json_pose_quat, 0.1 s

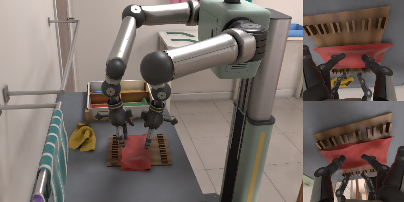R 476 76 64, -20 5 -98, -24 -97 0, 39, tips 0 -29 145, 23 102 129, 0 28 146, -23 102 130. L 380 99 63, 19 -5 -98, 24 97 0, 40, tips 0 30 145, 23 -103 129, 0 -28 146, -23 -101 130. Base. Camera 549 1211 800, -14 -89 -44, -99 15 3
{"right": {"position": [0.476, 0.076, 0.064], "rotation": [0.014, -0.987, 0.119, 0.104], "gripper": 0.039, "thumb": [0.000, -0.029, 0.145], "index": [0.023, 0.102, 0.129], "middle": [0.000, 0.028, 0.146], "ring": [-0.023, 0.102, 0.130]}, "left": {"position": [0.380, 0.099, 0.063], "rotation": [0.098, 0.121, 0.988, -0.011], "gripper": 0.040, "thumb": [0.000, 0.030, 0.145], "index": [0.023, -0.103, 0.129], "middle": [0.000, -0.028, 0.146], "ring": [-0.023, -0.101, 0.130]}, "base": [0.000, 0.000, 0.000]}

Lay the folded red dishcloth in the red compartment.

{"right": {"position": [0.475, 0.081, 0.051], "rotation": [0.010, -0.991, 0.082, 0.105], "index": [0.023, 0.103, 0.130], "ring": [-0.023, 0.103, 0.130]}, "left": {"position": [0.381, 0.095, 0.050], "rotation": [0.105, 0.084, 0.991, -0.007], "thumb": [0.000, 0.030, 0.144], "ring": [-0.023, -0.102, 0.130]}}
